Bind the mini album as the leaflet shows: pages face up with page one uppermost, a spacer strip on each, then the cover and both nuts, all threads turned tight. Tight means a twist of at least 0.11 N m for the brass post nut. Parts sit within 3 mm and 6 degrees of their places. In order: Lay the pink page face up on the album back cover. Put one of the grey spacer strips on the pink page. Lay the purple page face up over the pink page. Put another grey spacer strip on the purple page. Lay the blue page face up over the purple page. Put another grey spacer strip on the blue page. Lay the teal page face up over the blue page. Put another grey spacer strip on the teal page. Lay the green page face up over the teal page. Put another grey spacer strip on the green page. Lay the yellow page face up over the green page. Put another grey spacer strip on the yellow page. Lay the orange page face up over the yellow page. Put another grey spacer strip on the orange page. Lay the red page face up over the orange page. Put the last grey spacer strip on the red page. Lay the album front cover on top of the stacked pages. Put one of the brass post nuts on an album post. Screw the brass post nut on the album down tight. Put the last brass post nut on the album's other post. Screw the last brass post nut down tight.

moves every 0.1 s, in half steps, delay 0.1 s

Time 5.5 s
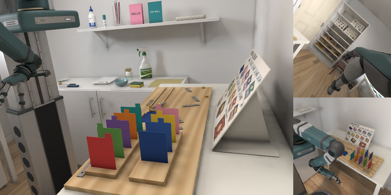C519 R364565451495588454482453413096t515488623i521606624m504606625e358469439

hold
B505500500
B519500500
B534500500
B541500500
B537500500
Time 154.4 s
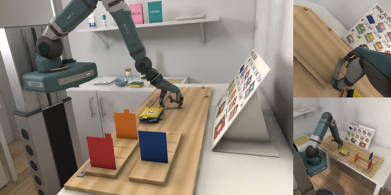C519 R518599504500600506598501482041t515507621i515582621m506544572e453466506

R498518501500500504500t500501498i499503495
Rt501505492i500498493
Rt501505492i500496493
R497510499t500503499i500495501
Rt501505499i501492500m500500497
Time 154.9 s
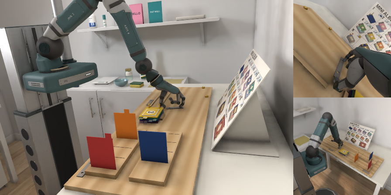C519 R518600504500600506598501482038t515511614i515585614m506544574e454467506

Rt500500498i500498498m500499500
R498508501m500500501
hold
hold
R500496500
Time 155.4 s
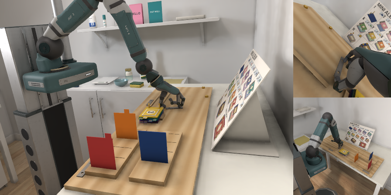C519 R518601504499600506598502482035t515512612i515582613m506544574e454467506

R500490500t500497504i500505507
R503488501498496501500t500494509i500506510
R508492502497492502500
R511498503495492503500i500504504
R511502503495490503500
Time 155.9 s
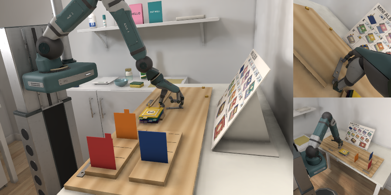C519 R518599504498600505599502484044t515506620i515586622m506544574e453466506

R511502503494490501500
R511502503495492503500i501504500
hold
R503502501498498501500
Rt499500500
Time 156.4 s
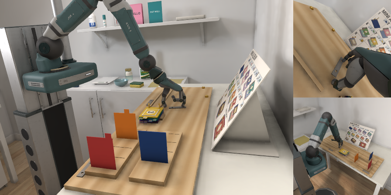C519 R520598505497600500600503491045t515506621i515588623m506544574e453466507

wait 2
Ri500501499
R502502503501502502500
R505502509503504501500
R505504509504504500500
R503512505
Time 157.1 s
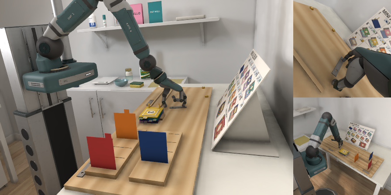C519 R521598505497600501599503490046t514506621i515589622m506544574e453466507

R502514503i500500501
R499516503501500502500i500500501
Rt501504495i500495493
R497518502t501505491
Rt501504495i501496498
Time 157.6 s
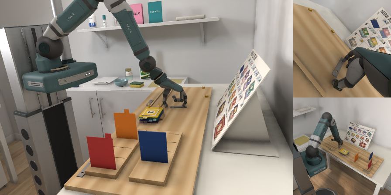C519 R522600506499600503599502489041t515509619i515586617m506544574e455468507

Rt501504499i501495501m500500499
Rt500506499i501492499m500500497
Rt500506498i501491498
Rm500500497
Rt500501500i500499500m500500497
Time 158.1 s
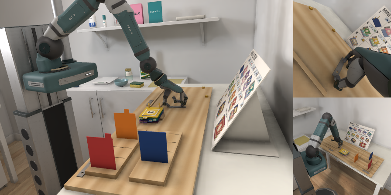C519 R522601506498600503599502489032t515515614i515579614m506544572e455468507

Rm500500497
Rt500495499i499506499m500500504
R500500500t499494498i499507499
R500492500t499494498
R502486499t500498500i500504500
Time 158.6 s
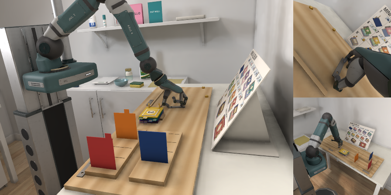C519 R521601506497600503599503489036t515512612i515583613m506544573e454468507

R500482500i500500501
R502486499500502500500i500498500
R507492500503504501500
R513496502504506500500
R514496503504506500500
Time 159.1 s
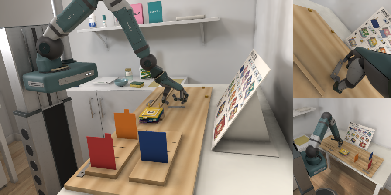C519 R522597506497600504599503488037t515511613i515583613m506544574e453466507

R511496503t500497506i500506509
Rt500494508
hold
Rt500498503
hold
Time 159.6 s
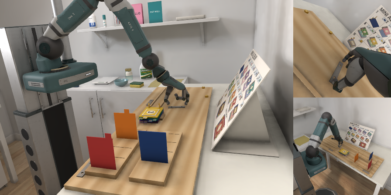C519 R524597507497600506599504485046t515505620i515589622m506544574e454467508

hold
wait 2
R497508499
R496514500502502499500
R496516500
R498514501500500500500
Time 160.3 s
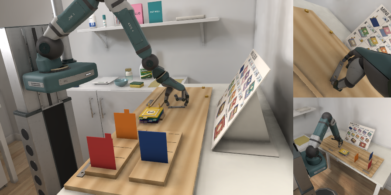C519 R524598507498600506599503485045t515506621i515588622m506544574e454467508

R500510500
R500510500t500502498i500496495
Rt500506491i501495492
R498510501t500506493i500495496
Rt500505500i501495502m500500499
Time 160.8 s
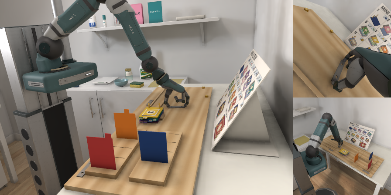C519 R524600507498600506599503485043t515507618i515587617m506544574e455469508

Rt499506503i501490504m500500497
Rt499507502i501489502
Rt500509499i501489499m500500497
Rm500500497
Rm500500497
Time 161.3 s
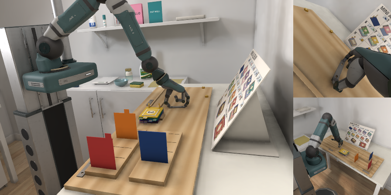C519 R524600507499600506599502485043t515508618i515587618m506544571e455469508

Rt500508498m500500497
hold
R498502501m500500497
R498496501
R496484498m500500497
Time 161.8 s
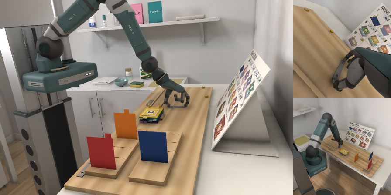C519 R524600507498600506599503485042t516509618i515589618m506544566e455469508

R492468495
R476460487500504500500
R450460474501508497500
R429462463500510496500
R420462459500512496500
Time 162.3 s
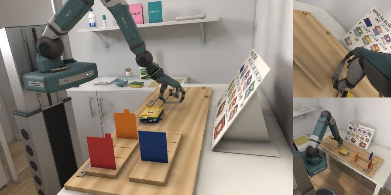C519 R514591502500600506598501480042t516509618i515589618m506544563e446459506

R420462459500512496500
R423464460500512496500t498506499m500501499
R435476464499512498500
R458502476500508500500
R480518486
